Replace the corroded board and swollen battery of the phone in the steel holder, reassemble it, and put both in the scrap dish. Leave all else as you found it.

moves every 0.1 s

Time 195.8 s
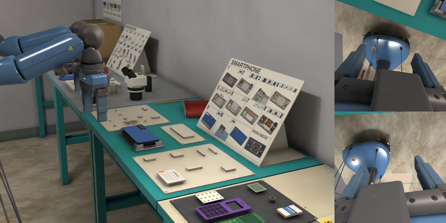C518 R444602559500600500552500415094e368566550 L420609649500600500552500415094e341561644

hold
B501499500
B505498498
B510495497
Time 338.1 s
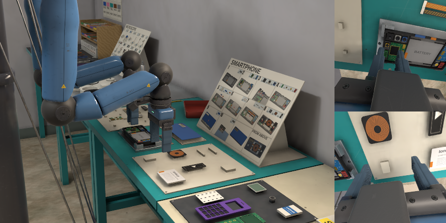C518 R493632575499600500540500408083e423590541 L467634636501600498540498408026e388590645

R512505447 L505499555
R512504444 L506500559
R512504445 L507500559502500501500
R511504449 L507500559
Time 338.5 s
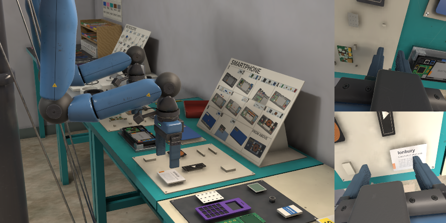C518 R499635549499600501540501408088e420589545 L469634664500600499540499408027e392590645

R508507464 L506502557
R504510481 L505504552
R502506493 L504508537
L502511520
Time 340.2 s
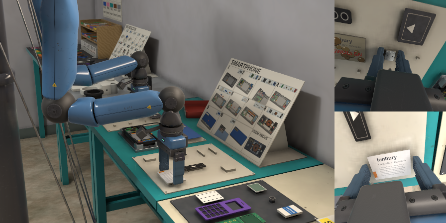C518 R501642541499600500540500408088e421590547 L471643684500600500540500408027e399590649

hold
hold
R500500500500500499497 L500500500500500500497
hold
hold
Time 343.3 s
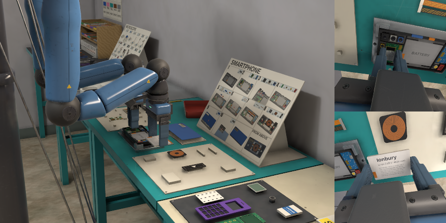C518 R491631583500600500540500408078e425590541 L467636634500600500540500408018e389590645

L500503500
L500507500
L500506500
L500504500
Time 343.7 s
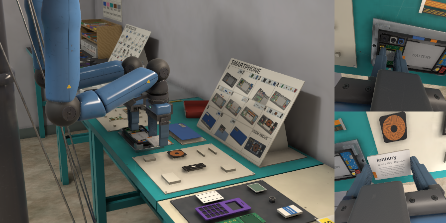C518 R491631583500600500540500408078e425590541 L467639634500600500540500408018e389590645

hold
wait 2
L500500500500500500505
hold
hold
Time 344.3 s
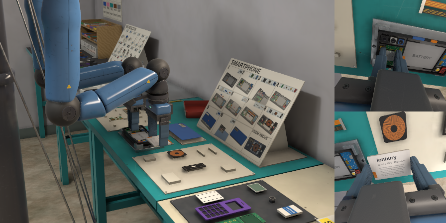C518 R491631583500600500540500408078e425590541 L467639634500600500540500408018e389590645

hold
hold
hold
hold
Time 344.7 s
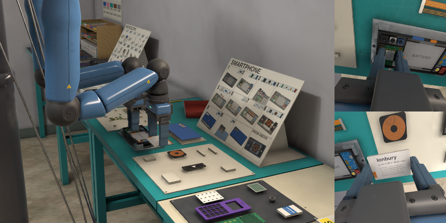C518 R491631583500600500540500408078e425590541 L467639634500600500540500408023e389590645

L500498500
L500496500
L500496500
hold
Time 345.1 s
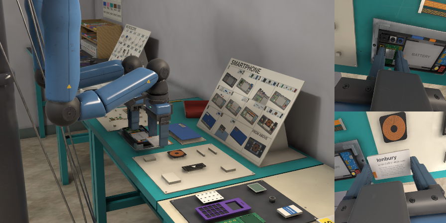C518 R491631583500600500540500408078e425590541 L467638634500600500540500408023e389590645

hold
hold
L500500500500500500477
hold
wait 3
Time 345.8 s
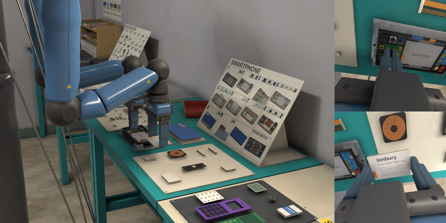C518 R491631583500600500540500408078e425590541 L467638634500600500540500408000e389590645

hold
L500501500
L500502500
L500503501
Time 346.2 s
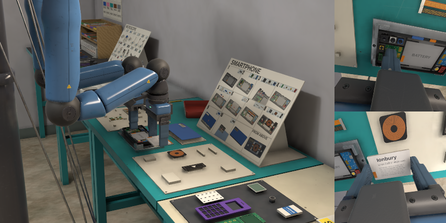C518 R491631583500600500540500408078e425590541 L468638634500600500540500408000e389590645

L500505501
L500506500
L499507500
L499507500
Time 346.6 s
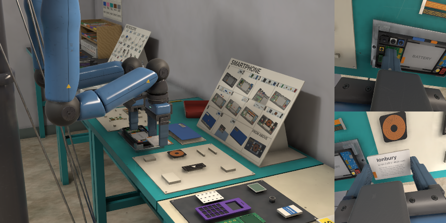C518 R491631583500600500540500408078e425590541 L468639634501600500540500408000e389590645

hold
hold
L499497500
L499488502
R500499501 L497484514
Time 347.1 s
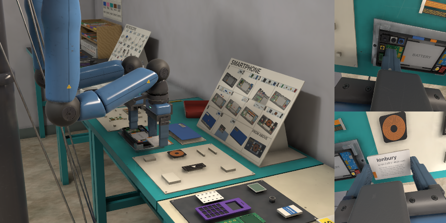C518 R491631583500600500540500408078e425590541 L467637634500600500540500408000e389591645

L494488528
L491493538
L490496542
L491496543
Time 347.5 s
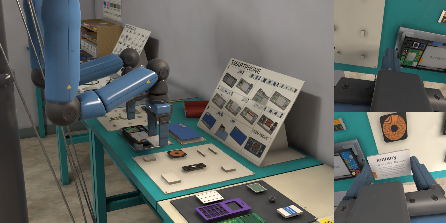C518 R491631584500600500540500408078e425590541 L464633649500600500540500408000e386590644

L492494540
L494494529
L496495518
L498497509
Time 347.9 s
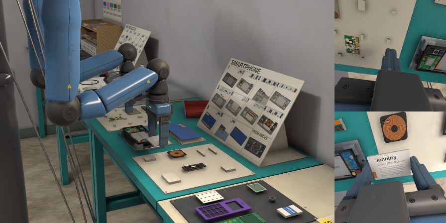C518 R491631584500600500540500408078e425590541 L461631663500600500540500408000e385590644

hold
hold
hold
R497501506
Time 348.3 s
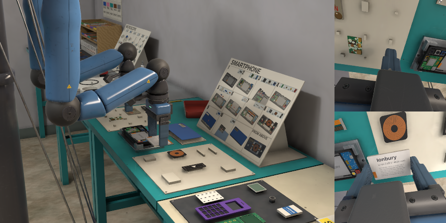C518 R491631584500600500540500408078e425590541 L461631663500600500540500408000e386590644

R493503515
R488505528500500501500
R483506538500500502500
R480505544500500503500
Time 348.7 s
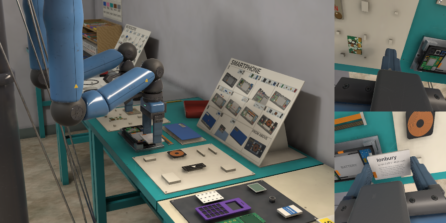C518 R484633597498600500540500408078e429590542 L461631663500600500540500408000e386590644

R480503547501500503500
R480501546501500503500
R481501542501500503500
R486504530
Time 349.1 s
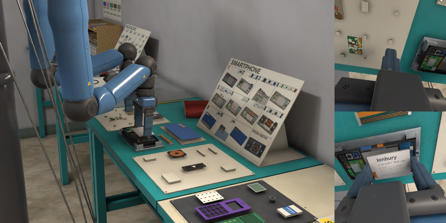C518 R477634615495600500540502408078e436590550 L461631663500600500540500408000e386590644

R492506517
R497504507
hold
R500499500
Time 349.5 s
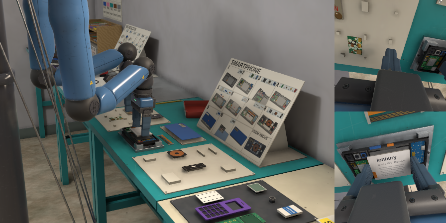C518 R475636619494600501540503408078e437590552 L461631663500600500540500408000e386590644

hold
R500500500
R499505500
R498509500
R499507500
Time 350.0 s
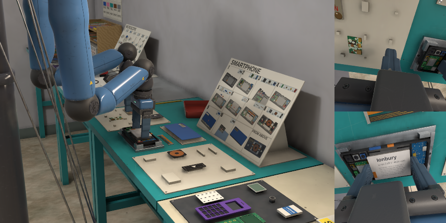C518 R475637619494600501540503408078e436590551 L461631663500600500540500408000e386590644

R500504500
R503502499
R505501498
R503501499499500499500
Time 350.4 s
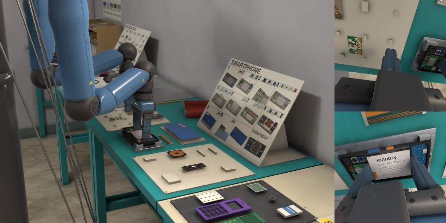C518 R475639619494600501540503408078e437590551 L461631663500600500540500408000e386590644

R501501500499500497500
R501501501500500496500
R500501501500500496500
hold
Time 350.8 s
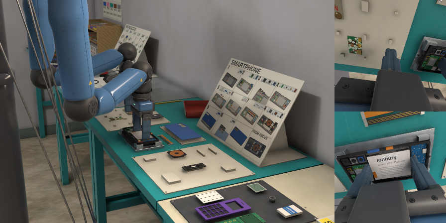C518 R475640619499600500540500408078e436590551 L461631663500600500540500408000e386590644

hold
R500500501500500500506
hold
hold
hold
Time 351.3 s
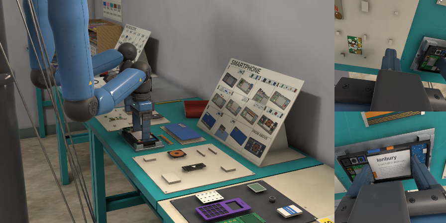C518 R475640619499600500540500408084e436590551 L461631663500600500540500408000e386590644

hold
R500498499
R500496499
R500492500
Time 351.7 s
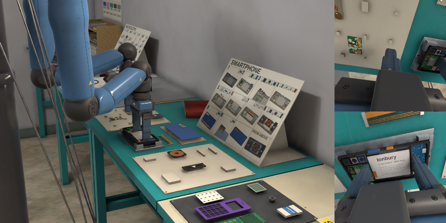C518 R475639619499600499540500408084e436590551 L461631663500600500540500408000e386590644

R500490500
R500493500
hold
hold
